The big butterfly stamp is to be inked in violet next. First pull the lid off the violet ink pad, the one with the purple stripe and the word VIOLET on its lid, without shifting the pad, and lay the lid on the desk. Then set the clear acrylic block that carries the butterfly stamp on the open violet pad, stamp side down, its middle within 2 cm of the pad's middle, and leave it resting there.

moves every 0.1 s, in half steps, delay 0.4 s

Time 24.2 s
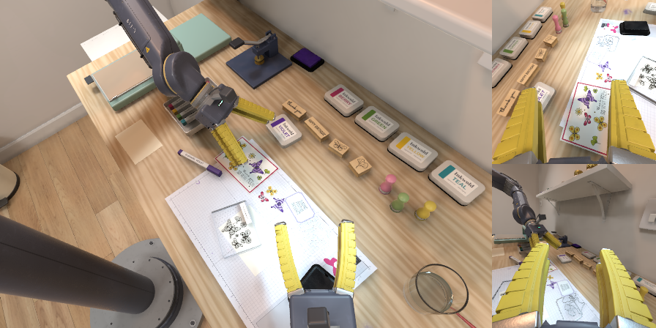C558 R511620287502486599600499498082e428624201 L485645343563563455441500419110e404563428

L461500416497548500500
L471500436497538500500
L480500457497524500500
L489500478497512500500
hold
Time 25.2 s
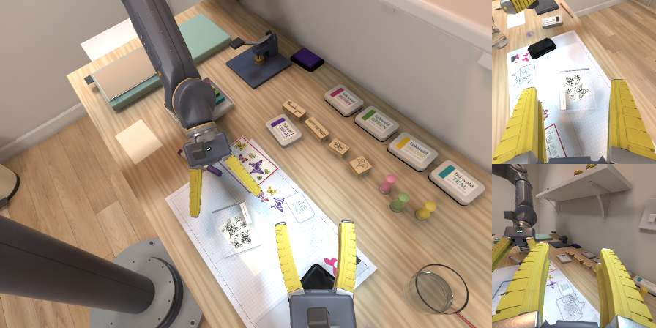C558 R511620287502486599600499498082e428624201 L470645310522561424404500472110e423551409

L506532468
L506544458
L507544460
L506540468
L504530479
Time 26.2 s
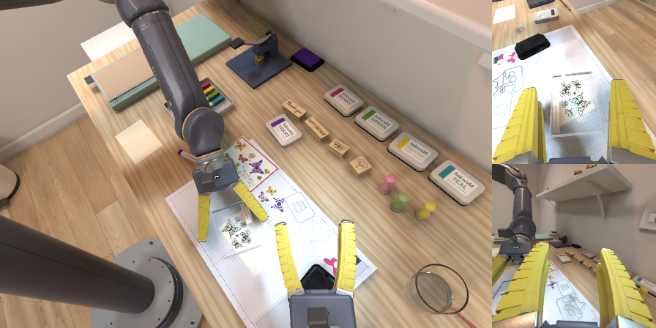C558 R511620287502486599600499498082e428624201 L472658299522561424404500472110e426564398

L500500500500500500460
hold
L501500502500500500460
L501500502500500500460
L500500500500500500490
L500498500500500500490
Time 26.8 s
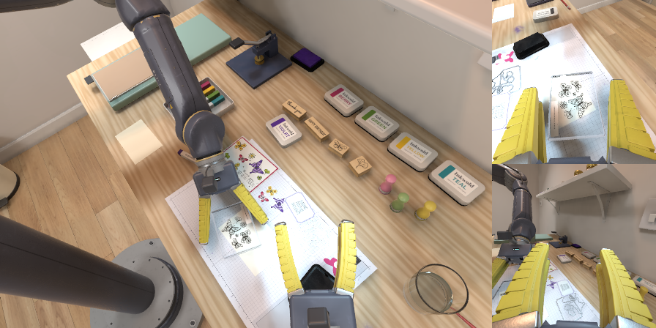C558 R511620287502486599600499498082e428624201 L472658299522561424404500472099e426564398

L500498500500500500490
hold
hold
hold
hold
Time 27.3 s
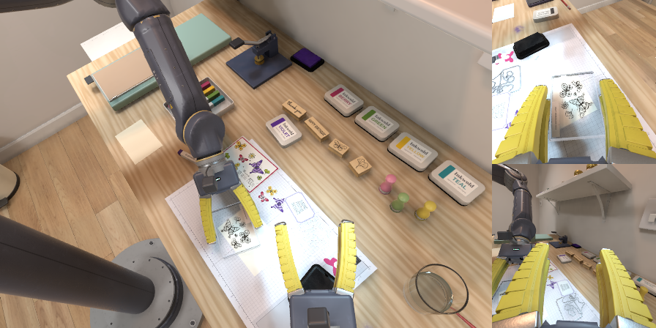C558 R511620287502486599600499498082e428624201 L472658299522561424404500472084e426564398

L505472514500498500500
L510446533501494502500
L519438561504482502500
L527446585504468502500
L533468606500456500500
L536490613499448498500e427536589
L537502618500444500500e421554581
L536500616500444500500e424554568
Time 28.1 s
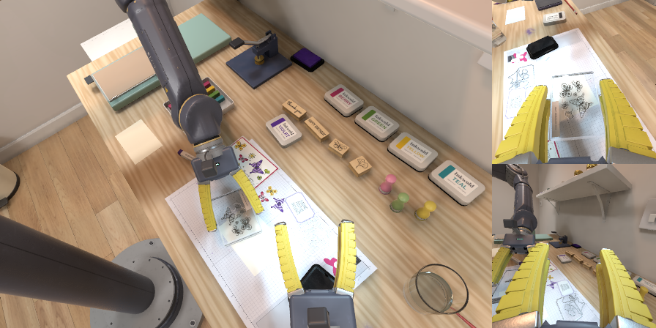C558 R511620287502486599600499498082e428624201 L475648308529563428407500463084e422553408

L536502616500444500500
L536502616502444499500
L535502619502444499500
L535500619499444498500
L537502618499444498500
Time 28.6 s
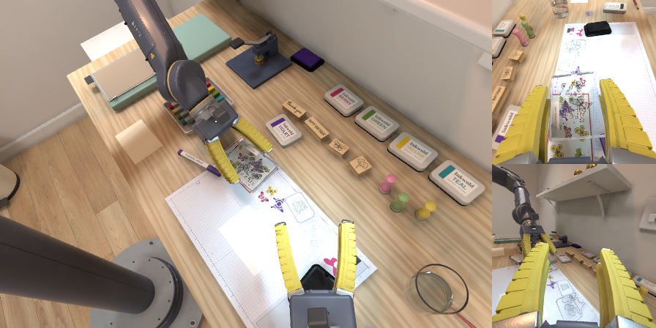C558 R511620287502486599600499498082e428624201 L485645339559564451436500423084e403563428

L537502618502444499500
L536502616502444499500
L534500617502442499500
L534502617500442500500
L534500617500444500500
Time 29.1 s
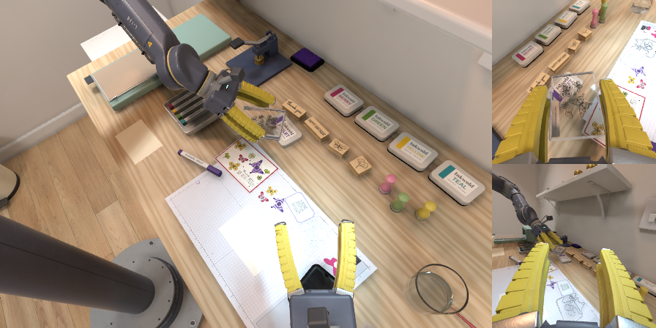C558 R511620287502486599600499498082e428624201 L495646372576563486483499401084e393572434

L532502611502446499500
L529500601502450499500
L524500577503462498500
L517498552503474498500
L508500524503486498500
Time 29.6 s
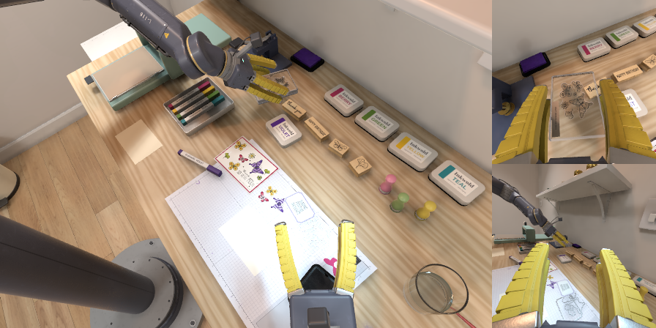C558 R511620287502486599600499498082e428624201 L504646404573563527535500406084e394577431

L505500506502494499500
hold
hold
hold
hold
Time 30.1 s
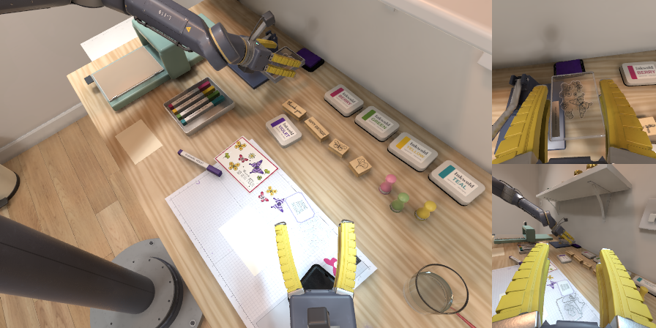C558 R511620287502486599600499498082e428624201 L508646420564562546558500418084e397578427

L520504520
L540512540
L557516555
L560518560
L557520555
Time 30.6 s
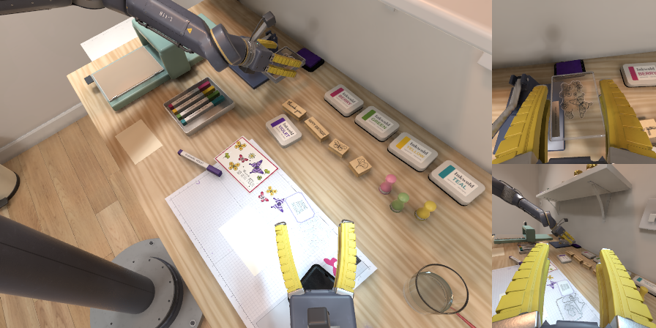C558 R511620287502486599600499498082e428624201 L509646420564562546558500419084e398579427

L546524543
L529526525
L515526513500500500515
hold
L501502502
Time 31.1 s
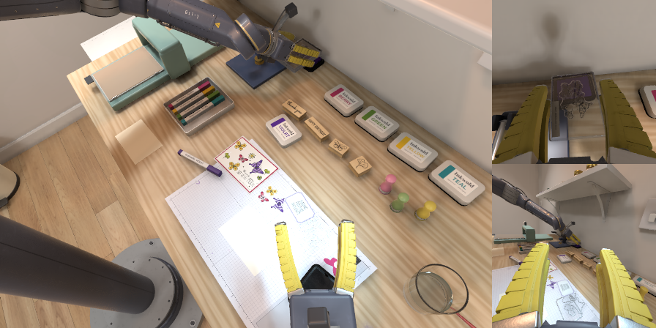C558 R511620287502486599600499498082e428624201 L525652435564562546558500419084e409580415

L500500500
hold
hold
hold
hold
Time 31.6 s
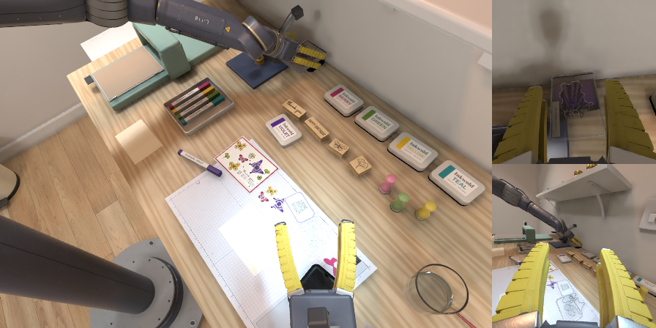C558 R511620287502486599600499498082e428624201 L527656437564562546558500419102e411581411

L488478491
L475454481
L463440471e465466562
L454442457
L446442446
L445446444
L454458452
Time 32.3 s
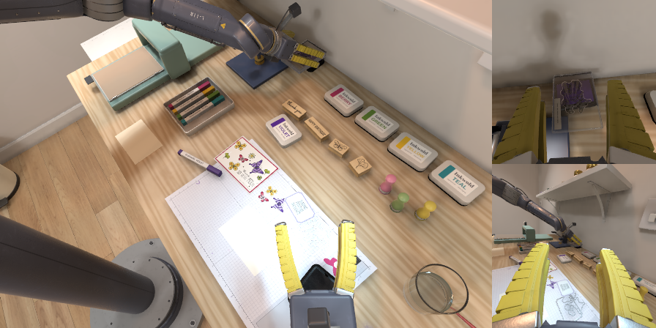C558 R511620287502486599600499498082e428624201 L523649434564562546558500419102e406577419

L466472465
L481486482
L494496495
hold
hold
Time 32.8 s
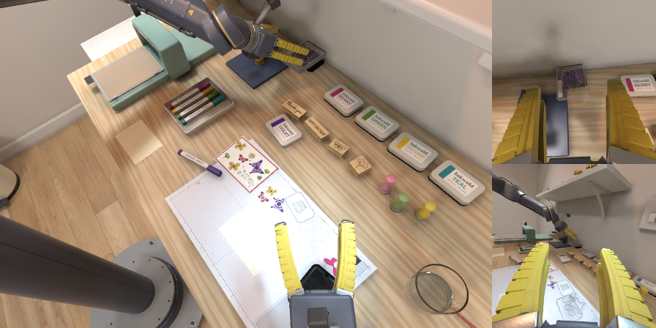C558 R511620287502486599600499498082e428624201 L510636421564562546558500419102e398573430

hold
hold
hold
hold
hold
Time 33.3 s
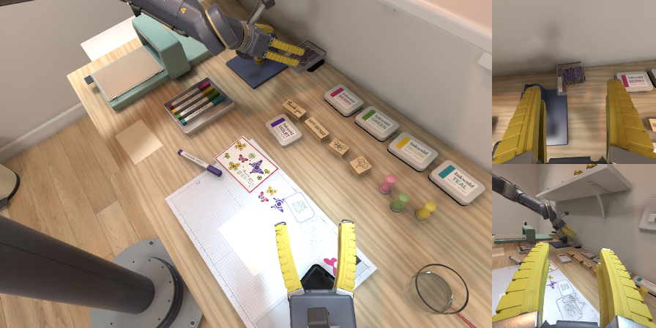C558 R511620287502486599600499498082e428624201 L508635420564562546558500419102e397573430

hold
hold
hold
hold
hold
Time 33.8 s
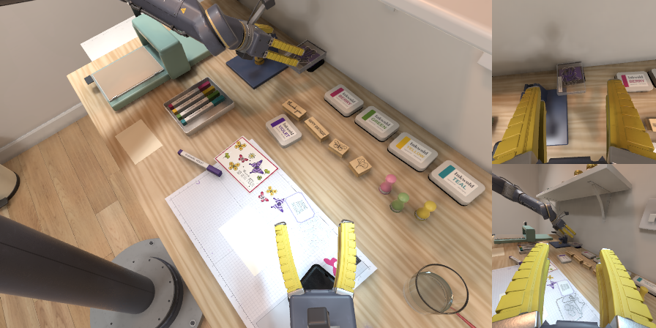C558 R511620287502486599600499498082e428624201 L508635420564562546558500419102e397573430

done
